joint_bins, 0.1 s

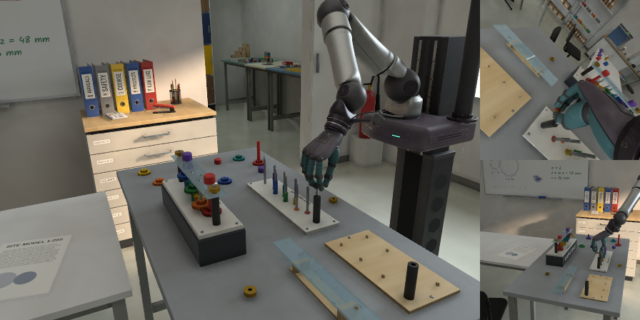R joints 15 48 55 106 82 -39 -94, 548 224 138, 1 0 -100, 98 21 1, 7, tips 15 38 124, 21 59 126, 4 59 125, -13 53 121, -28 56 110. Torso joints 752. Base. Camera 1109 955 532, -39 -86 -34, -91 42 -4

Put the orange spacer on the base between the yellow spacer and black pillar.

142 125 130 133 129 136 120 0 128 128 128 128 128 128 128 128 128 128 128 128 128 128 128 128 128 128 128
